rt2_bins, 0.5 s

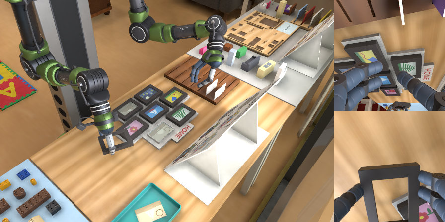R 413 -254 70, -2 3 -100, -89 46 3, 69, tips 0 -41 145, 12 45 146, -12 45 146. L 491 188 107, -19 -51 -84, 94 -35 1, 19, tips 0 19 146, 12 -18 147, -12 -17 146. Base. Camera 924 -625 839, -41 57 -71, 79 61 4

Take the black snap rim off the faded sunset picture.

0 120 114 99 127 128 119 145 128 128 128 128 128 128 128 128 128 133 194 127 122 132 172 216 128 128 128 128 128 128 128 128 128 128 128 128
